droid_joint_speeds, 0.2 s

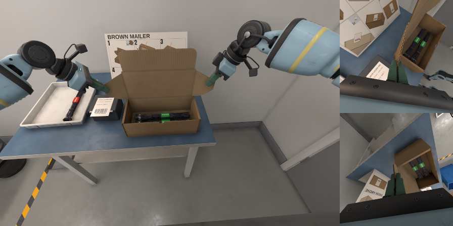R joints 120 37 -92 73 -74 69 -34, 649 -194 186, 18 39 -90, -92 39 -1, 2. L joints 102 45 -67 80 99 -67 -37, 642 217 180, 26 -56 -78, -91 -41 -1, 2. Torso joints 403. Base. Camera 193 -5 526, 66 -4 -75, -7 -100 0

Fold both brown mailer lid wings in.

[0.20, 0.13, -0.31, 0.52, -0.28, -0.33, 1.16, 1.00, 0.00, 0.24, -0.18, 0.73, -0.59, 0.37, 1.33, 1.00, 0.004, 0.000, 0.000, 0.00]
